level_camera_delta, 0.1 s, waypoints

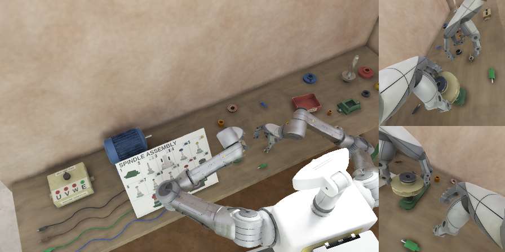R 287 1435 973, -28 95 -11, -46 -3 89, 69, tips 12 8 134, 26 93 135, 7 93 135, -11 44 71. L 160 1411 945, 0 100 0, -40 0 -92, 79, tips 11 -4 134, 26 -99 136, 6 -98 136, -12 -94 131. Camera 1518, -4 80 60, 100 5 0

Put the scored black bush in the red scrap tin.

R470500490490509524499t500501500i500500500m500500500r500500499 L480460530500500500486t502464496i498521500m500511499r500505500
